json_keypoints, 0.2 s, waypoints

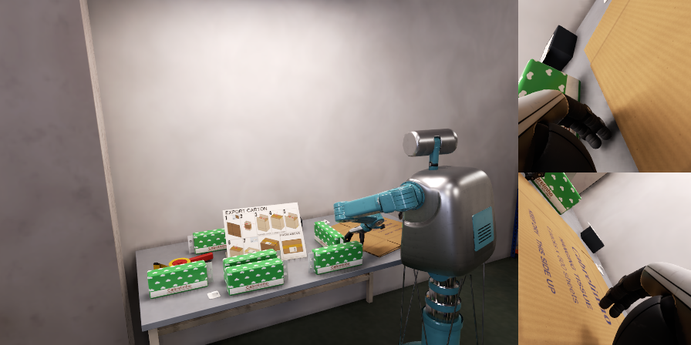R 471 -472 797, 46 20 -87, 60 65 47, 70, tips 15 4 125, 21 89 126, 4 90 125. L 471 54 776, 3 26 -97, -100 -3 -4, 59, tips 15 -10 125, 21 -84 126, 4 -84 125. Base. Camera -696 1517 1607, 79 -57 -21, -59 -80 -5
{"right": {"points": [415.8, -495.2, 901.3, 444.1, -501.0, 776.4, 498.1, -442.5, 818.5], "thumb": [15.0, 4.5, 124.6], "index": [21.1, 89.3, 125.6], "middle": [4.2, 89.7, 125.4]}, "left": {"points": [467.4, 22.9, 892.2, 431.0, 52.6, 774.8, 510.3, 54.9, 777.7], "thumb": [15.0, -9.7, 124.5], "index": [21.0, -84.0, 125.6], "middle": [4.2, -84.0, 125.4]}, "base": [0.0, 0.0, 0.000]}

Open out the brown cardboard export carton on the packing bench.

{"right": {"points": [416.3, -494.3, 900.2, 444.5, -500.1, 775.3, 498.7, -441.5, 817.5], "thumb": [15.3, 3.8, 124.7], "index": [21.1, 89.5, 125.6], "middle": [4.1, 89.8, 125.4]}, "left": {"points": [466.4, 23.1, 891.0, 429.6, 52.8, 773.6, 509.9, 55.2, 776.6], "thumb": [15.4, -9.5, 124.5], "index": [21.0, -83.8, 125.6], "middle": [4.2, -83.9, 125.3]}}
